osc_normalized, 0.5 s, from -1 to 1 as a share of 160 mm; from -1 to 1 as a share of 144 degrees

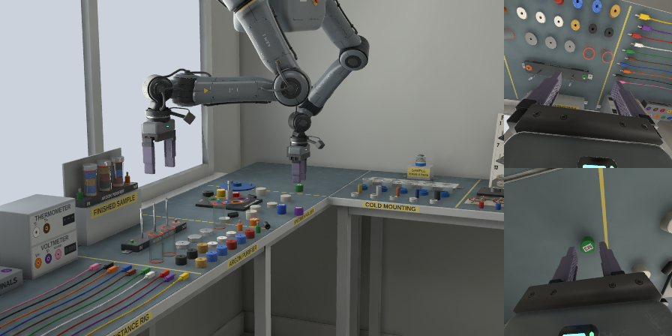R 140 -521 49, 0 0 -100, 0 100 0, 42. L 200 350 247, 0 0 -100, 0 100 0, 94. Base. Camera -930 2206 662, 41 -89 -19, -91 -42 -1

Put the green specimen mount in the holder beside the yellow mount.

[0.003, 0.004, -0.154, 0.000, 0.000, 0.000, 0.10, 0.000, 0.000, 0.000, 0.000, 0.000, 0.000, -1.00, 0.000, 0.000, 0.000]
